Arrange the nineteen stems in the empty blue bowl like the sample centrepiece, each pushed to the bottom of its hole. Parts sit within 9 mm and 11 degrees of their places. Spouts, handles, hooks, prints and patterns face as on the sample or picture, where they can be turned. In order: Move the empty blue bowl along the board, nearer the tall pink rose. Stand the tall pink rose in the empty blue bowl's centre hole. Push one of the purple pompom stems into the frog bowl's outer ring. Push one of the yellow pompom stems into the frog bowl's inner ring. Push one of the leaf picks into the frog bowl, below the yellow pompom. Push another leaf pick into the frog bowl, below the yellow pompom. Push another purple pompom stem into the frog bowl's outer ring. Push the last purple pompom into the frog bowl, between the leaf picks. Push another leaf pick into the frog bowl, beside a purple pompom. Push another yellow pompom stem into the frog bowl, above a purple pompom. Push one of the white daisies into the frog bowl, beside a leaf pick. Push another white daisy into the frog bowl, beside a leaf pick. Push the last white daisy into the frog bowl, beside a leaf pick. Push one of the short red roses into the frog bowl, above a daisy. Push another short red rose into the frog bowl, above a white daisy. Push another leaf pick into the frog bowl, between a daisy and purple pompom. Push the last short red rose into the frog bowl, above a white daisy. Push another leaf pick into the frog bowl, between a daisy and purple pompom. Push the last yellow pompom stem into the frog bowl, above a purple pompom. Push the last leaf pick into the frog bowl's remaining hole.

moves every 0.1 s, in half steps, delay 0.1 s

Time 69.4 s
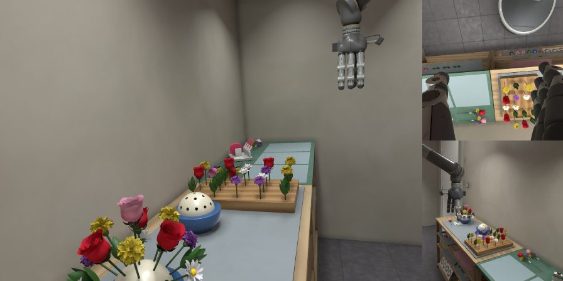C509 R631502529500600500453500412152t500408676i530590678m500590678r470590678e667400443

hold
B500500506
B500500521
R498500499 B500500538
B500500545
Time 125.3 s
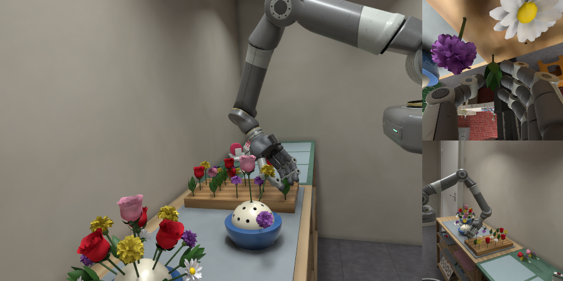C509 R552578487540582458577495564029t500474676i530519678m500526679r470520678e555445461

Rt500505498i500499499m500495498r500500499
Rt500509497i500497499m500492498r500498499
Rt500513496i500496498m500491498r500497498
Rm500491498
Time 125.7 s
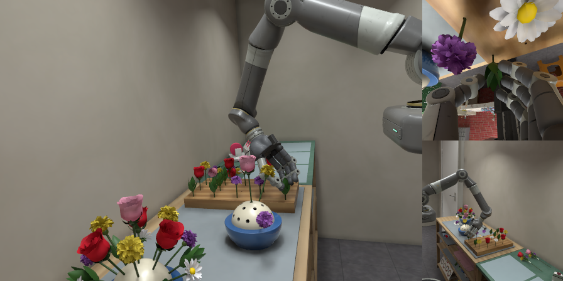C509 R552578487540582459577495564027t500476675i530518678m500526678r470518677e555445461

R500498500i500496498m500490497
R500484500m500489497r500498500
R500466500i500496499
R500456500
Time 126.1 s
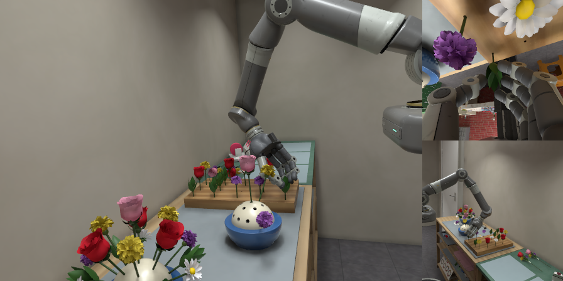C509 R552574487540582459577495564025t500477675i530517677m500525678r470515676e556442460

R500454496499500502500
R505454485494504513500
R512456468491506526500
R521466450489510541500
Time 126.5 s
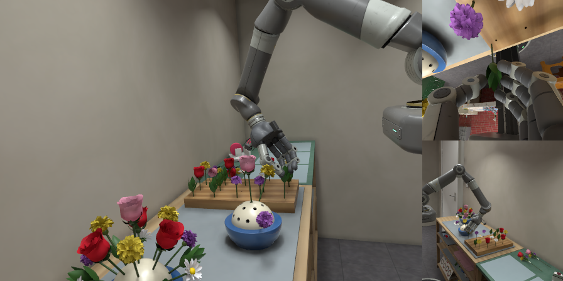C509 R553564483530584455578506562024t500478675i530516677m500525678r470515676e564431458

R526480435485512550500
R524492430483512554500
R521500431482514556500
R521506433482514556500
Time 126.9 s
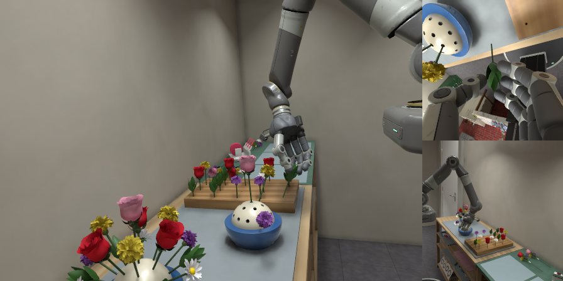C509 R557562468491583444574543552024t500478675i530516677m500525678r470515676e582418463

R519512432481514555500
R512518431481514553500
R505524433482514551500
R495526446486510542500
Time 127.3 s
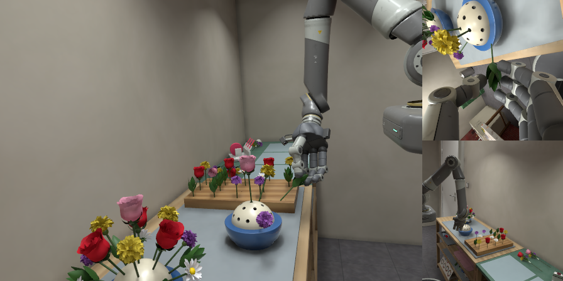C509 R559565453456564437554575538024t500478675i530516677m500525678r470515676e593423481

R486526466492508529500
R487518484495506515500
R496506494
hold
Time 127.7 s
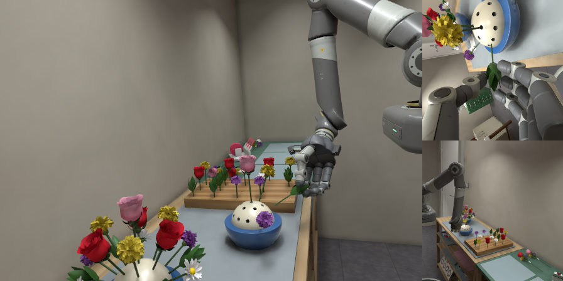C509 R557569448445555437544583533024t500478675i530516677m500525678r470515676e595432491

hold
R494506499499500497500
R487512499501500494500
R486512498
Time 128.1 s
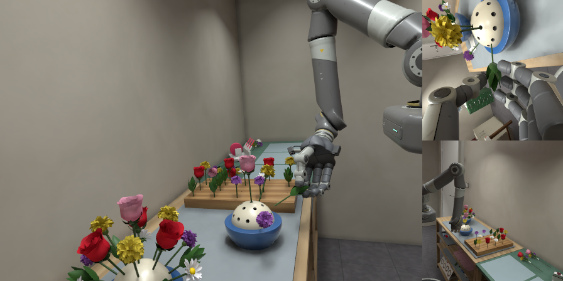C509 R556570448446555437546583533024t500478675i530516677m500525678r470515676e594432491

R488508497
R490506498
R490506498
R488506497
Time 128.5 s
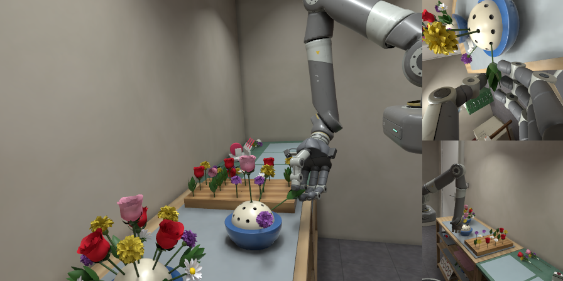C509 R553572447447556437547582533024t500478675i530516677m500525678r470515676e591434490

R487506499
R486506498
R482508497
R480510496
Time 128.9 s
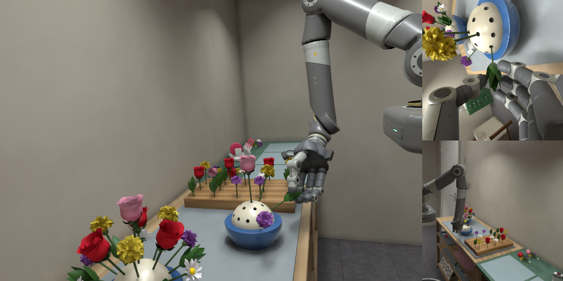C509 R551573447447556437547582534023t500478675i530516677m500525678r470515676e589435490

R479512498
R479510498
R482508497
R486506496
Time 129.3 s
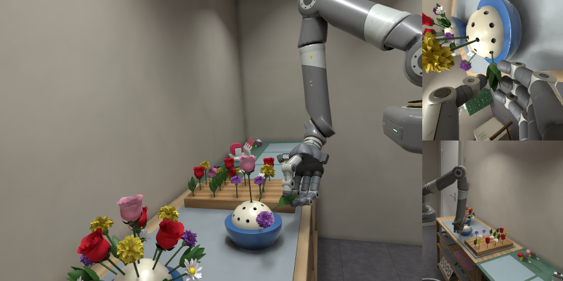C509 R547575447447556437547582533023t500478675i530516677m500525678r470515676e587437491

Rt500508498i500496499m500489498
hold
hold
R496502500t500504499i500498499m500495498
R497502501t500501500i500499500m500499500
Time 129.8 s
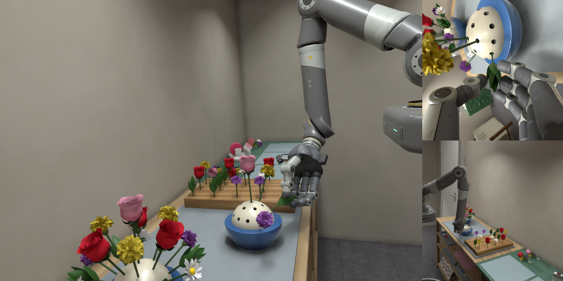C509 R547575446447556437547582533023t500478675i530516677m500524679r470515676e587437490

Rt500499500i500501500m500501500r500501500
Rt500498500i500503500m500502500r500503500
R498500499t500496499i500504500m500503499r500504500
Rt500494499i500508500m500505499r500508500
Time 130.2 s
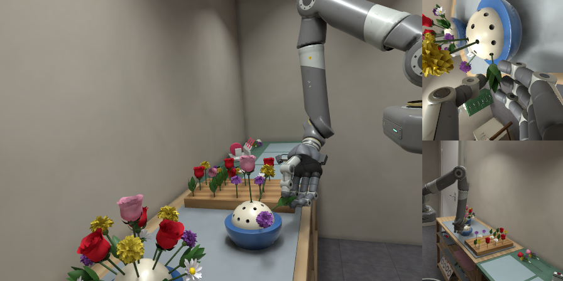C509 R546575447447556437547582533028t500476675i530518677m500527678r470517676e586437490

Rt500491500i500511500m500507499r500511501
Rt500494501i500509501m500504500r500510502
Ri500506501m500499500r500507501
R502498501r500504501
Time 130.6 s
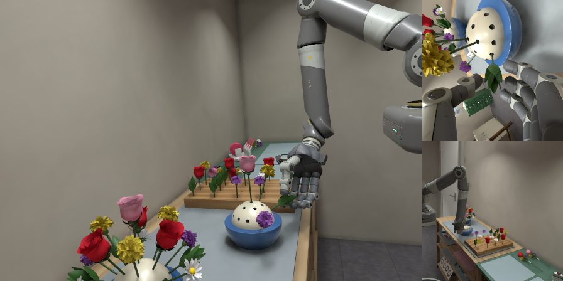C509 R546575447447556437547582533040t500469675i530528678m500532678r470528678e586437490

R517488507
R530476517502500501500t500495500i500505500m500503500r500505500
R537458531516492503500
R534446543532482507500r500504500
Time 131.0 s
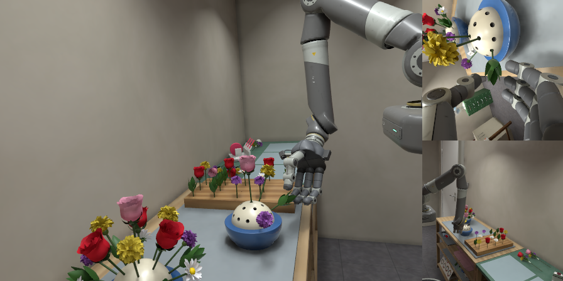C509 R552570451447559439545580539043t500466675i530532678m500532678r470532678e592430487

R517442557542476509500
R498448569547470507500
R478460576550466506500
R465472572548464505500
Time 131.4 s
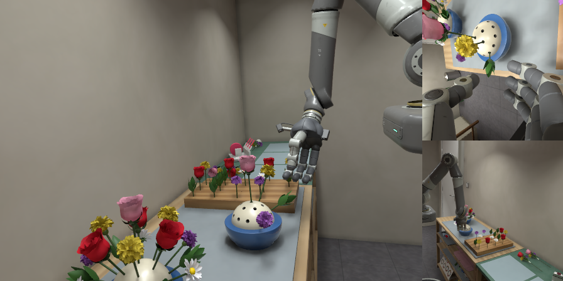C509 R553559465455575452529563572047t500464675i530534678m500534678r470534678e599413470

R457480569547464503500
R454486565548462501500
R454492561546460498500
R453494558545460498500
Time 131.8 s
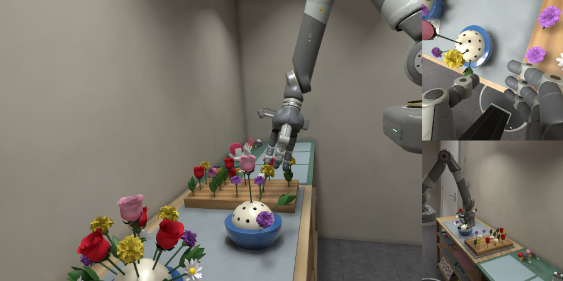C509 R544556480466589469503533594047t500464675i530534678m500534678r470534678e597410461

R449496557542458494500
R450498555541458492500
R449502552542456490500
R448504549540456489500
